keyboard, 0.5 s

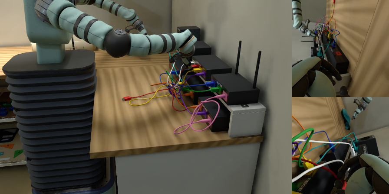R 189 410 1164, 39 91 15, -14 -11 98, 0, tips 15 31 90, 18 44 92, 5 36 61. L 18 413 1683, 60 79 14, -23 0 97, 8, tips 14 -25 90, 15 -54 92, 6 -37 62. Base. Camera 531, -1 43 90, 100 2 0

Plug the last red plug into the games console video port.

R> d6 thumb 0 1 0 index 0 -1 0 middle 0 0 -3 L> x1
